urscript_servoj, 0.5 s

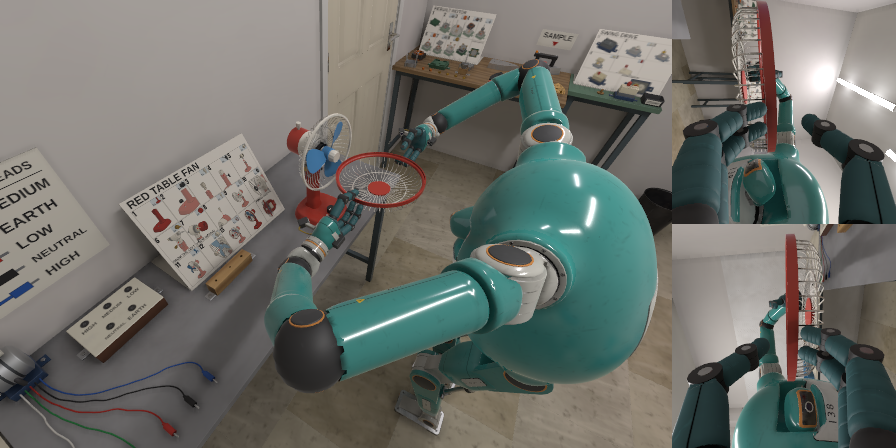R joints 96 99 -103 119 27 54 -131, 399 -166 283, 9 100 1, -1 1 -100, 30, tips 0 -23 146, 12 25 146, -12 23 147. L joints 97 83 -106 112 37 61 -141, 411 103 284, -5 -98 20, 2 20 98, 35, tips 0 27 146, 12 -25 146, -12 -25 146. Torso joints 432. Base. Camera 146 624 796, 36 -60 -71, -84 -54 2
servoj([1.6717, 1.7338, -1.7937, 2.0840, 0.4683, 0.9351, -2.2915]) # right
rq_move(194) # right
set_thumb([0.000, -0.023, 0.146]) # right
set_index([0.012, 0.025, 0.146]) # right
set_middle([-0.012, 0.023, 0.147]) # right
servoj([1.6968, 1.4427, -1.8521, 1.9630, 0.6476, 1.0725, -2.4680]) # left
rq_move(184) # left
set_thumb([0.000, 0.027, 0.146]) # left
set_index([0.012, -0.025, 0.146]) # left
set_middle([-0.012, -0.025, 0.146]) # left
set_torso([0.432])
set_base([0.000, 0.000, 0.0000])

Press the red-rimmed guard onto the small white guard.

servoj([1.5602, 1.6351, -1.7892, 2.0145, 0.6204, 1.1250, -2.4749]) # right
rq_move(181) # right
set_thumb([0.000, -0.026, 0.146]) # right
set_index([0.012, 0.029, 0.147]) # right
set_middle([-0.012, 0.026, 0.147]) # right
servoj([1.6922, 1.4337, -1.8487, 1.9682, 0.6548, 1.0654, -2.4780]) # left
rq_move(178) # left
set_thumb([0.000, 0.027, 0.145]) # left
set_index([0.012, -0.026, 0.146]) # left
set_middle([-0.012, -0.031, 0.148]) # left
set_base([0.000, 0.000, -0.0001])
